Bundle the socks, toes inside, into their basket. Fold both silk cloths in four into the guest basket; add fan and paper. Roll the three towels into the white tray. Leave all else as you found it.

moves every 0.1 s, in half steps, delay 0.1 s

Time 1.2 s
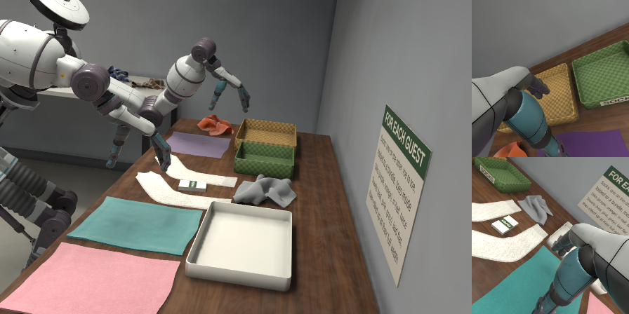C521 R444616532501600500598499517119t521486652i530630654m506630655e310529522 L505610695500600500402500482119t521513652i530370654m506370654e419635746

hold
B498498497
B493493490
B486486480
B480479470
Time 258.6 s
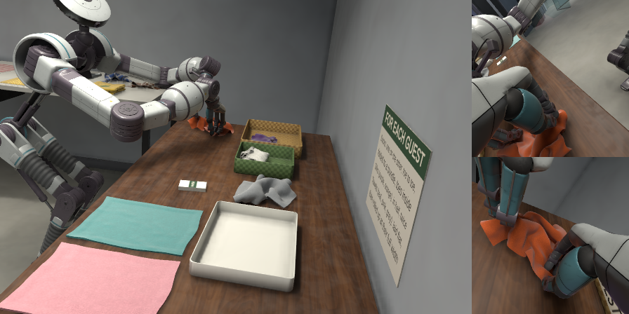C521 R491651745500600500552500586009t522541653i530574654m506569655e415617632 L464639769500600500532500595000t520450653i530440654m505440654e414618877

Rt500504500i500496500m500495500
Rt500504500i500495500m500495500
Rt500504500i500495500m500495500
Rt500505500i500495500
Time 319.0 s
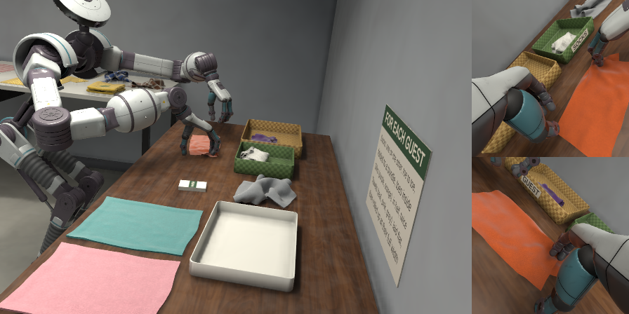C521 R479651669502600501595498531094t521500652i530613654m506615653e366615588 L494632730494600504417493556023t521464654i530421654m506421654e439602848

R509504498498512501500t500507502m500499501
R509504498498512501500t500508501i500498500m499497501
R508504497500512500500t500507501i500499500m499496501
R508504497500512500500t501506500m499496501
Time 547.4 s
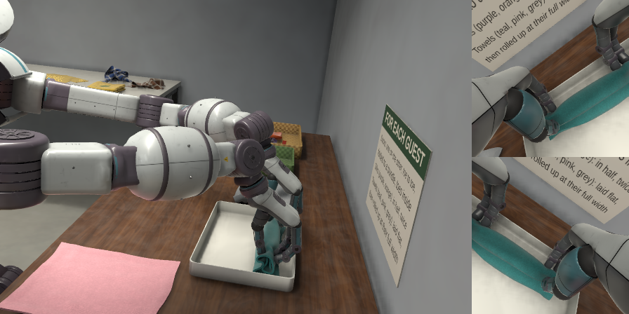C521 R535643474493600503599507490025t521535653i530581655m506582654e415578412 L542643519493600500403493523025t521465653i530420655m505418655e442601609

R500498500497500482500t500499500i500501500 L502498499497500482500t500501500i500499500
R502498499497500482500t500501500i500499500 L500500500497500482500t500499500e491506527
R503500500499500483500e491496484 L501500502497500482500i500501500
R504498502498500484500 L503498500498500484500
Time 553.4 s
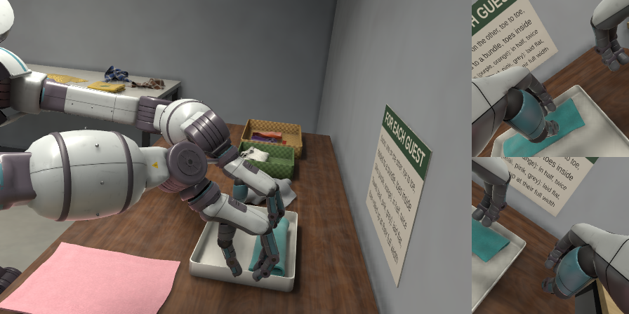C521 R518630436513599499599487491020t521538654i530578655m506578655e385572379 L525631480513599497404514523019t521462653i530422654m506422655e445598592

B470490500
B458486500
B449482499
B442479500
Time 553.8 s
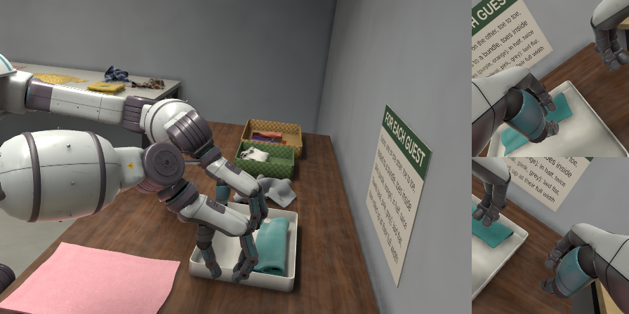C521 R502630432513599499599487490020t521538654i530578655m506578655e369572376 L509630477513599496404514523019t521462653i530422654m506422655e429598589

B437478500
B436478500
B437479499
B441480500
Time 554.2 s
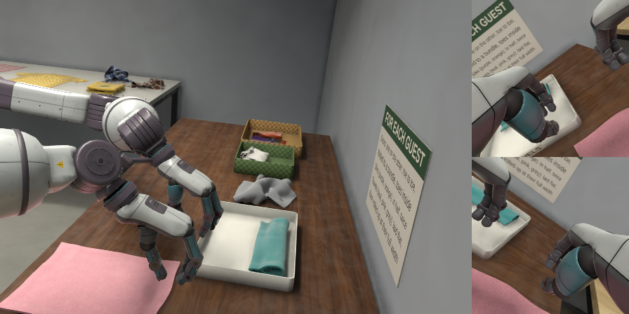C521 R475630427514599499599486490020t521538654i530578655m506578655e342572371 L482630471514599497404514523019t521462653i530422654m506422655e402598584

B448482500
B457485500
B467489500
B479493500
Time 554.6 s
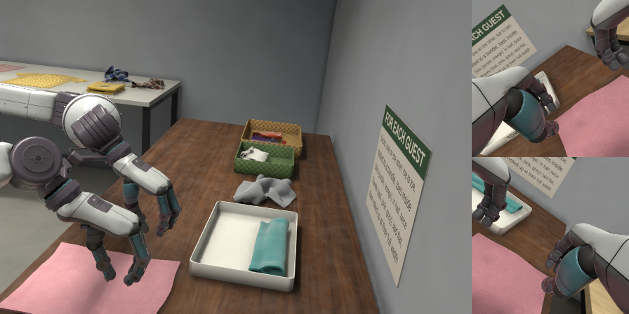C521 R456629423514599499599486490020t521538654i530578655m506578655e326572368 L464630468514599497404514523019t521462653i530422654m506422655e386598581

L504504502
hold
hold
hold
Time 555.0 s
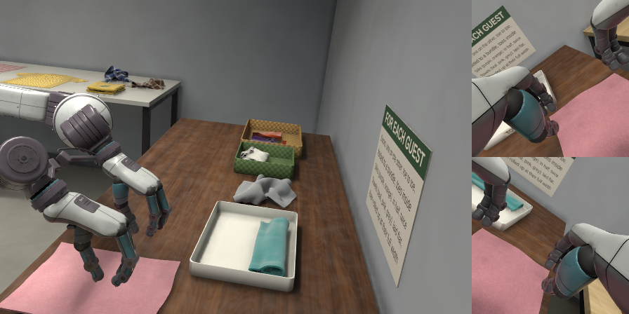C521 R453630423514599499599486490020t521538654i530578655m506578655e320572367 L460630467514599497404514523019t521462653i530422654m506422655e381598580

hold
hold
hold
hold
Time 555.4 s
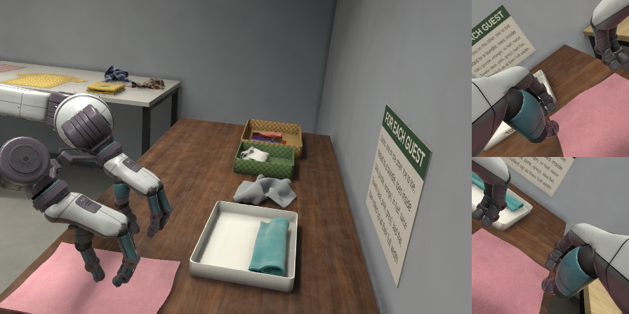C521 R453629423514599499599486490020t521538654i530578655m506578655e320572367 L460630467514599497404514523019t521462653i530422654m506422655e381598580

hold
hold
R500502500 L500502500
R510516500 L510516500
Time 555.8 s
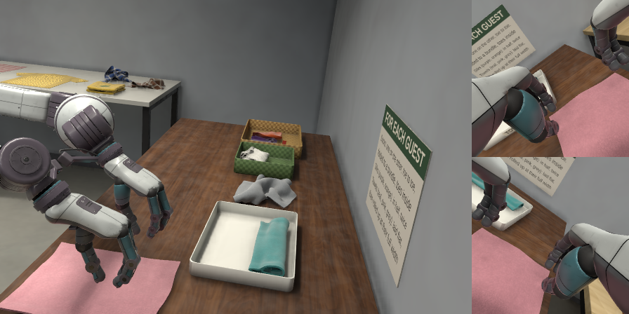C521 R453630423514599499599486490020t521538654i530578655m506578655e320572367 L461630467514599497404514523019t521462653i530422654m506422655e381598580

R520532500 L520532500
R524542499 L526542501
R524542499497500500500 L524542499
R524540499 L523540500502500499500
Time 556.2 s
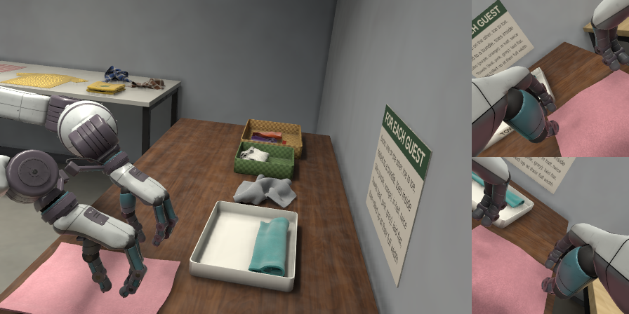C521 R458637423513599498599487490020t521538654i530578655m506578655e324576369 L465638467513599497404514523019t521462653i530422654m506422655e381602578

R523538500e519514515 L521538501
R513534497e512510509 L514534502e499508496
R506528501e506506505 L506530501
R500524500 L502524499500502500500
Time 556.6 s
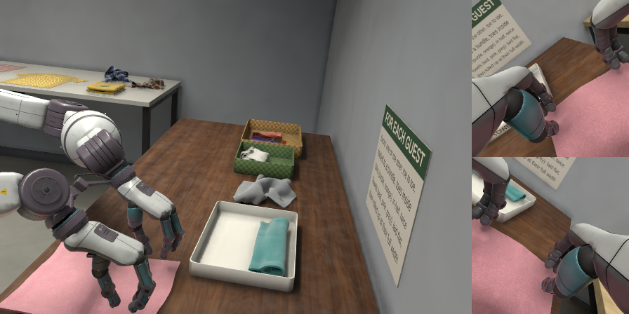C521 R461644422513599498599487490020t521538654i530578655m506578655e326578372 L468645467514599498404514523019t521462653i530422654m506422655e380604577

R498524501 L498524501
R500516500 L500516500500500500500
L500506500
hold
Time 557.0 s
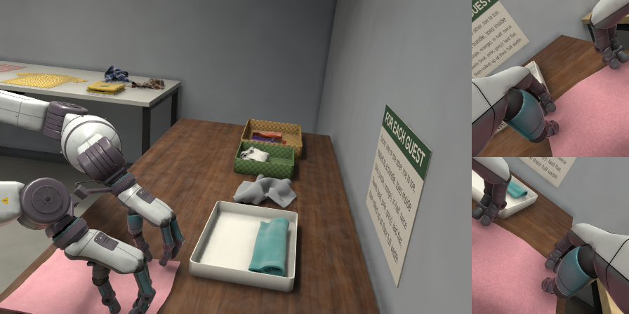C521 R461647422514599498599486491020t521538654i530578655m506578655e327580372 L468648467514599498404514523019t521462653i530422654m506422655e380605577

hold
hold
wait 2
R501502502 L501500502
L501500502
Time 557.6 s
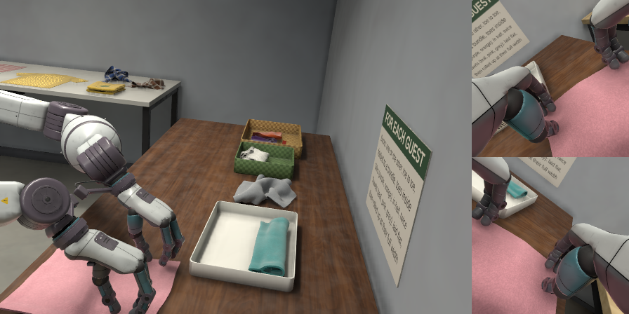C521 R461647423514599498599486491020t521538654i530578655m506578655e327580372 L468648467514599498404514523019t521462653i530422654m506422655e380606577

hold
hold
R500504500 L500506500
R500508500 L500510500
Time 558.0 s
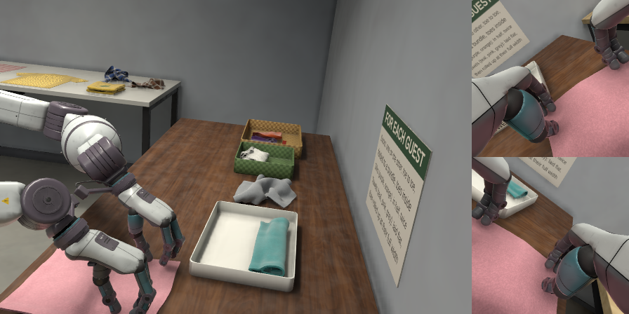C521 R461648423514599498599486491020t521538654i530578655m506578655e327580372 L468648468514599498404514523019t521462653i530422654m506422655e380606577

R500512500 L500512500
R500512500 L502510499
L500508500
L500504500
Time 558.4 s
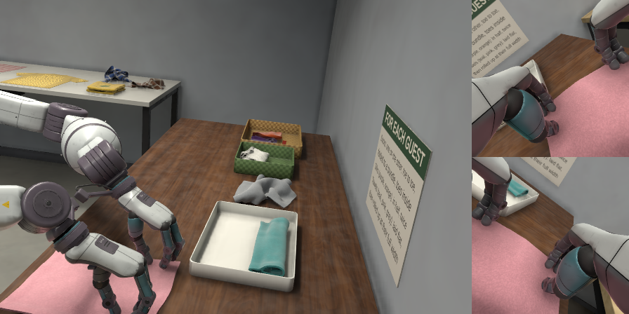C521 R461649423514599498599486491020t521538653i530578655m506578655e327581372 L468650468514599498404514523019t521462653i530422654m506422655e380607577

Rt501500500 Lt501501500
hold
Rt501499500i500501500m500501500 Lt501503500i500498500m500498500
Rt501495500i500504500m500505500 Lt501507501i500494500m500495500
Rt501490500i500508500m500508500 L500502500501500502500t501512501i500491500m500491500
R500502500500500503500t501485499i500510500m500510500 Lt501516500i500489500m500489500
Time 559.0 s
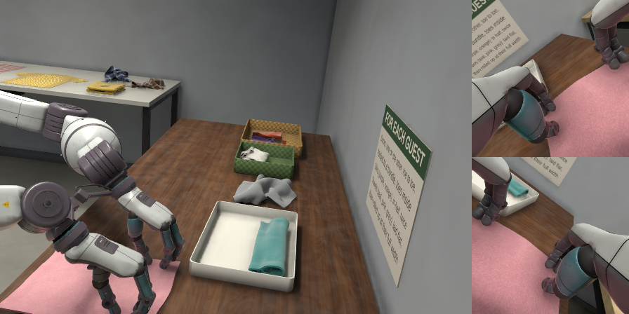C521 R461649423514599498599486491022t521538653i530580655m506579655e327581372 L468650468514599498404514523023t521463653i530420654m506420654e380607577

Rt501481499i500511500m500511500 L499502498500500503500t500520500i500489500m500489500
R500502500500500503500t501480499i500509500m500509500 L499502498500500503500t500519499i500492500m500492500
Rt501485500 L500504500500500503500t500515500m500495500
R499502498501500502500t500489500 L500504500501500502500
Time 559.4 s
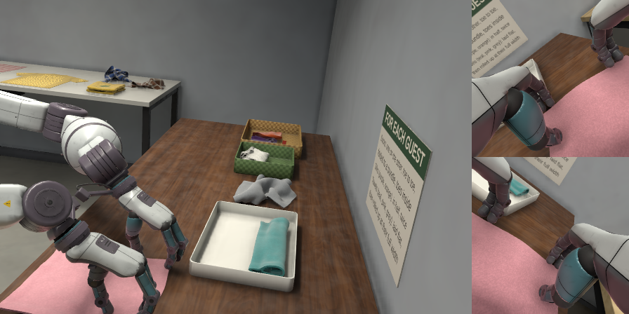C521 R461649423512599498599488491054t522519652i530593655m506593655e328581373 L468650468512599498404512523056t522483653i530406654m506407655e380606576

R499502498501500502500 L500502500501500502500t500504500
Rt500498501 Lt500502500
Rt500501501 Lt500499500
Rt499503501 Lt499497501
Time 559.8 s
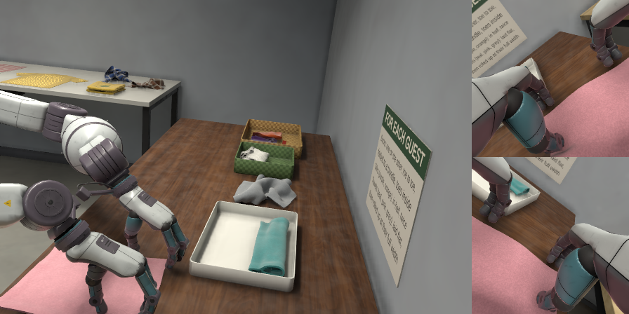C521 R460649423511599498599489491061t522513653i530594655m506594655e328580373 L468650468510599498403510524061t522487653i530406654m506405655e380606576

Rt499504501 L500502500500500500500t499496501
Rt499505501 Lt499495501
Rt499506501 Lt499494500
Rt499506500 L502504499t500494500
R502506499500500500500t500506500 Lt500495500
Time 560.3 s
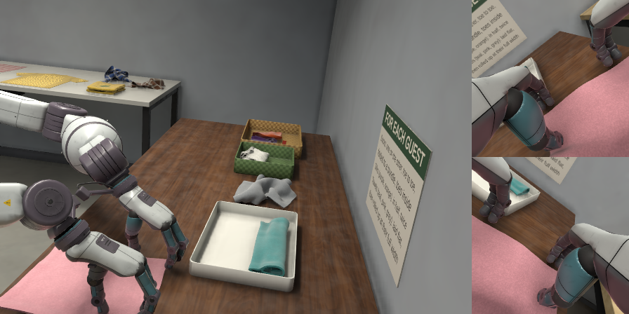C521 R460649423511599498599489491057t521517654i530594655m506594655e328580373 L468650468510599498403510524057t521483654i530406654m506405655e380606575

Lt500496500
R502504499t500504500
Lt500497500
hold
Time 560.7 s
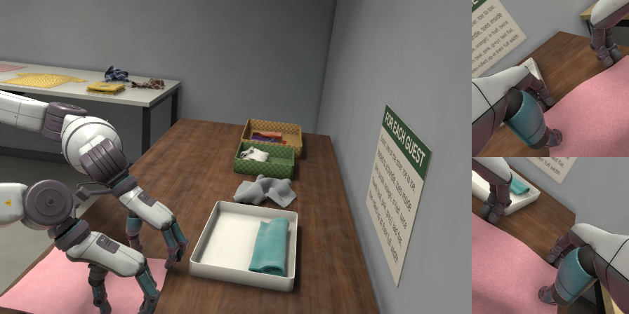C521 R460649423510599498599490491052t521522654i530594655m506594655e328580373 L468650468510599498403510524053t521478653i530406654m506405655e380606575

R503506498499502506500t500501499 L503504500501500504500
R503508498503502513500 L504506499503500513500t500499499
R504508499503500518500 L504508499502500519500
R504508499503498518500 L504506499502500519500
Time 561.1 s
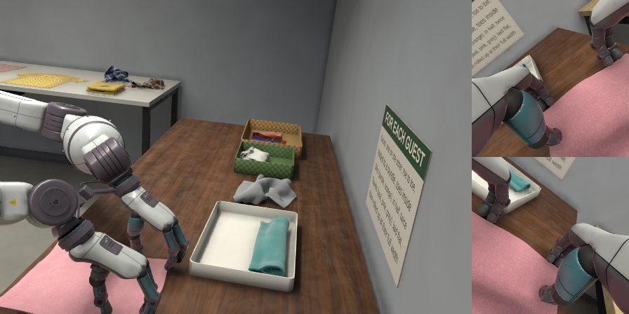C521 R460650423503600500599497490051t521524653i530594655m506594655e330580375 L468651468502600500403502524051t521477653i530406654m506405655e380605572

R503504500501500512500t500499500 L503504500501500512500t500501500
Rt500498500
R500504500500500503500 Lt500502501
Rm499501500
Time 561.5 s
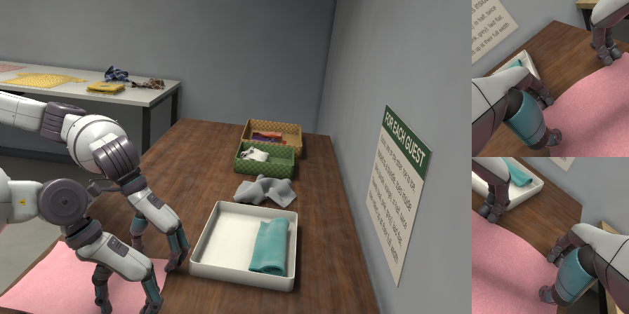C521 R460650423497600500599503490052t521522653i530595655m506594654e332580377 L468651468497600500403497524052t521477653i530405654m506405655e380605570

Rt500499501
hold
Lt500501500
R500504500500500500500t500503500i500497500m500498500 Lt500497500i500502500m500503500
R500504500500500497500t500506500i500495500m500496501 Lt500495500i500505500m500505500
Re499492498 Lm500505500
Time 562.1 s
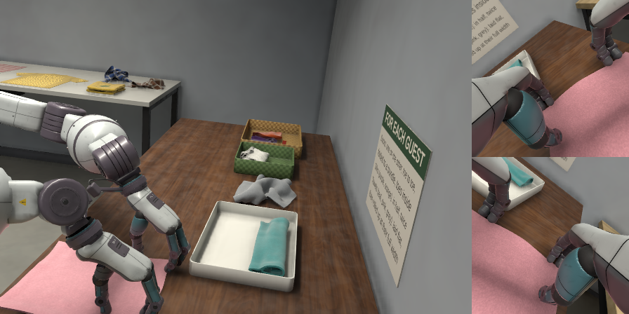C521 R461650423498600500600502490049t521523653i530592655m505593654e332580377 L468651468497600500403497524049t521476653i530407654m506408655e380605570

Rt500505500i500495500m500496500 Lt500495500i500504500m500505500
Rt500505500i500495500m500495500 Lt500495500i500504500m500505500
Rt500505500i500495500m500495500 Lt500495500i500504500m500505500
R500504500t500505500i500495500m500495500 Lt500495500i500504500m500505500
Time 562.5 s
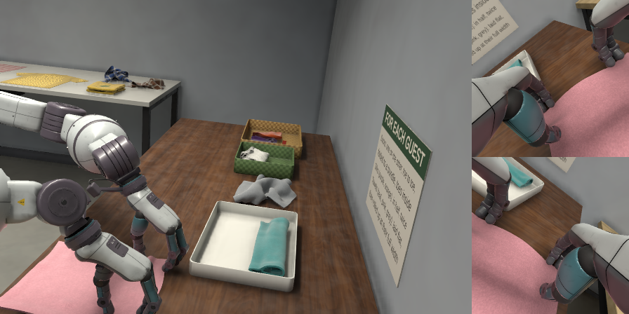C521 R460650423498600500600502490038t521529654i530587655m506588654e332579377 L468651468497600500403497524038t521471654i530412654m506414655e380605570

Rt500505500i500495500m500495500 Lt500495500i500504500m500505500
Rt500505500i500495500m500495500 Lt500495500i500504500m500505500
Rt500506499i500495500m500495500 Lt500495500i500504500m500505500
Rt500506499i500494500m500495500 Lt500495500i500504500m500505500
